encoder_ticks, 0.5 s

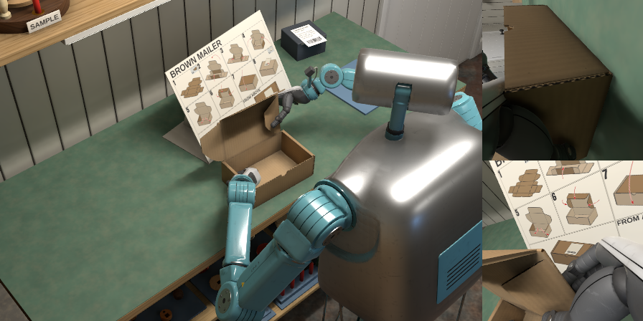R joints 62 41 -55 93 92 -45 56, 563 -67 906, -26 88 -39, 93 13 -33, 12, tips 14 27 124, 22 53 125, 5 55 125. L joints 23 30 -32 121 30 -51 -58, 517 104 810, 76 4 -64, -7 100 -2, 4, tips 9 -36 123, 19 -54 124, 4 -56 124. Torso joints 227. Base. Camera -526 964 2197, 55 -47 -69, -65 -76 -1
2751,2519,1423,3110,3098,1539,2686,12,14,27,124,22,53,125,5,55,125,2312,2393,1678,3425,2393,1468,1391,4,9,-36,123,19,-54,124,4,-56,124,227,0,0,2048

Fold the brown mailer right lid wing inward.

2753,2517,1423,3106,3098,1538,2686,47,16,10,124,21,72,126,5,73,125,2300,2392,1672,3410,2381,1487,1382,0,18,-62,112,20,-39,117,5,-48,121,226,0,0,2048
